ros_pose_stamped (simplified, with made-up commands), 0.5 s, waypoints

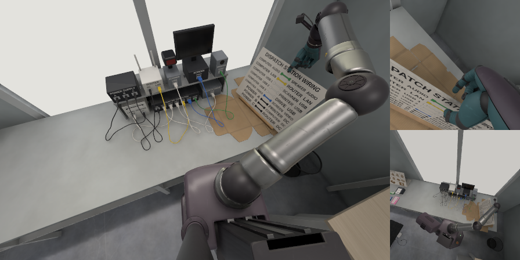R 553 -402 285, -14 31 -94, 41 -85 -35, 21, tips 15 22 124, 15 72 125, 6 43 74, -10 40 66, -21 39 60. Base. Head -6 61. Camera 7 144 750, 48 -5 -87, -11 -99 0
pose: {position: {x: 0.5532, y: -0.4025, z: 0.2851}, orientation: {x: -0.960, y: -0.217, z: 0.036, w: 0.172}}
gripper: {position: 0.0208}
thumb: {thumb_x: 0.0150, thumb_y: 0.0218, thumb_z: 0.1243}
index: {index_x: 0.0153, index_y: 0.0718, index_z: 0.1254}
middle: {middle_x: 0.0065, middle_y: 0.0435, middle_z: 0.0745}
ring: {ring_x: -0.0100, ring_y: 0.0404, ring_z: 0.0662}
little: {little_x: -0.0209, little_y: 0.0388, little_z: 0.0596}
base: {forward: 0.0000, left: 0.0000, turn_left: 0.000}
head: {pan: -0.111, tilt: 1.061}

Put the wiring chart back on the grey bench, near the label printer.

pose: {position: {x: 0.5531, y: -0.4024, z: 0.2850}, orientation: {x: -0.960, y: -0.217, z: 0.036, w: 0.172}}
gripper: {position: 0.0075}
thumb: {thumb_x: 0.0152, thumb_y: 0.0309, thumb_z: 0.1243}
index: {index_x: 0.0154, index_y: 0.0618, index_z: 0.1255}
middle: {middle_x: 0.0064, middle_y: 0.0436, middle_z: 0.0748}
ring: {ring_x: -0.0101, ring_y: 0.0408, ring_z: 0.0662}
little: {little_x: -0.0211, little_y: 0.0393, little_z: 0.0593}
